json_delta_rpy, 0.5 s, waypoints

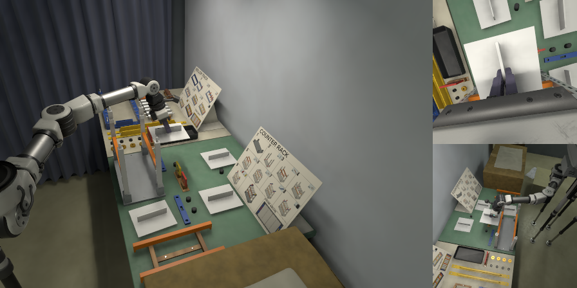R 762 491 242, 31 0 -95, 1 -100 0, 6. Base. Camera 497 -611 908, 35 76 -55, 92 -38 6

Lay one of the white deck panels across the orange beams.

{"arm": {"position": {"x": -135.1, "y": -38.2, "z": -21.5}, "rotation": {"roll": -0.3, "pitch": 0.0, "yaw": 0.5}, "grip": 0.00}}
